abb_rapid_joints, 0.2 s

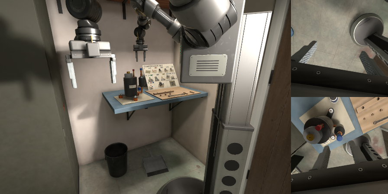R joints 129 -12 109 113 65 31 56, 440 -438 331, 0 0 -100, -92 -39 0, 50. L joints 135 44 -126 133 -67 22 -53, 401 300 284, 0 0 -100, -73 -69 0, 110. Torso joints 797. Base. Camera 145 687 356, 22 -93 -28, -97 -22 -3
T_ROB_R: MoveAbsJ [129.3,-12.3,109.0,113.2,65.2,31.3,55.7], vmax, fine, tool0;
T_ROB_R: g_MoveTo 50.0;
T_ROB_L: MoveAbsJ [135.2,43.8,-125.6,133.1,-67.1,21.5,-53.1], vmax, fine, tool0;
T_ROB_L: g_MoveTo 110.0;
Set_torso [796.8];
Set_base [0.0,0.0,0.0];

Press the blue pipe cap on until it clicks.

T_ROB_R: MoveAbsJ [129.8,-12.3,108.7,112.9,65.5,32.1,56.0], vmax, fine, tool0;
